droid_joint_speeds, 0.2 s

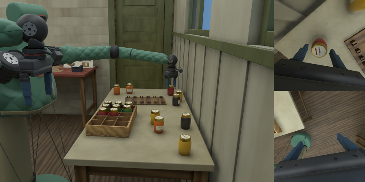R joints 44 106 -30 120 -72 97 -159, 484 -625 314, 0 0 -100, 0 -100 0, 110. L joints 90 54 -95 70 -88 84 -28, 916 560 77, 1 0 -100, -69 -72 0, 70. Torso joints 606. Base. Camera 893 -1303 526, -13 96 -26, 99 14 0

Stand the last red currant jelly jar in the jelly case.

[0.00, 0.00, 0.00, 0.00, 0.00, 0.00, 0.00, 0.00, 0.00, -0.01, 0.00, -0.01, 0.00, 0.01, -0.04, 0.73, 0.000, 0.000, 0.000, 0.00]
